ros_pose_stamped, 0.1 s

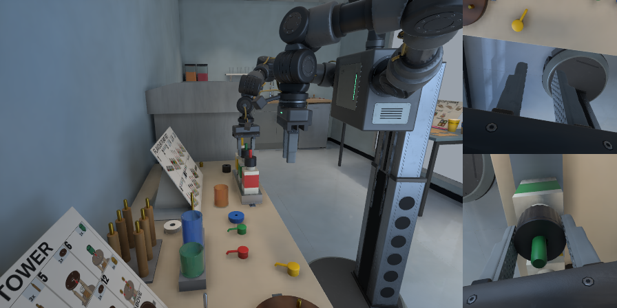R 534 5 174, 0 0 -100, 95 31 0, 47. L 423 457 302, 0 0 -100, 10 -100 0, 28. Base. Camera 525 1055 486, 7 -95 -29, -100 -7 -1
right_pose: {position: {x: 0.5342, y: 0.0054, z: 0.1740}, orientation: {x: -0.588, y: -0.809, z: 0.000, w: 0.002}}
right_gripper: {position: 0.0469}
left_pose: {position: {x: 0.4231, y: 0.4566, z: 0.3015}, orientation: {x: -0.999, y: -0.049, z: -0.001, w: 0.002}}
left_gripper: {position: 0.0285}
base: {forward: 0.0000, left: 0.0000, turn_left: 0.000}

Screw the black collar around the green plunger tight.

right_pose: {position: {x: 0.5345, y: 0.0047, z: 0.1729}, orientation: {x: -0.772, y: -0.636, z: 0.003, w: -0.001}}
right_gripper: {position: 0.0380}
left_pose: {position: {x: 0.4234, y: 0.4562, z: 0.3019}, orientation: {x: -0.999, y: -0.049, z: -0.001, w: 0.002}}
